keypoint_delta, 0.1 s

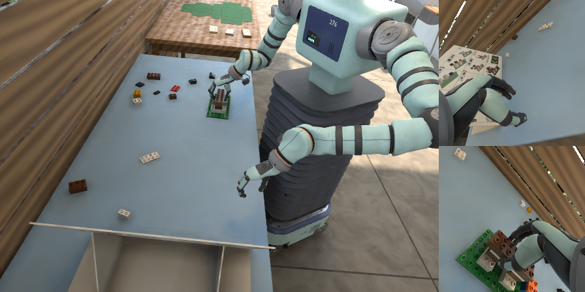R 56 641 1070, 0 100 0, -100 0 9, 39, tips 12 14 104, 18 65 105, 3 65 105. L 146 617 543, 0 100 0, 96 0 29, 41, tips 12 -12 104, 18 -66 105, 3 -66 106. Base. Camera 1448, 6 65 76, 100 -9 0

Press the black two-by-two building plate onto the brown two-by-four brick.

R500500500505500500496500501t501498500i500501500m500501501 L500500500t500500500i499500500m500500500 B500500500
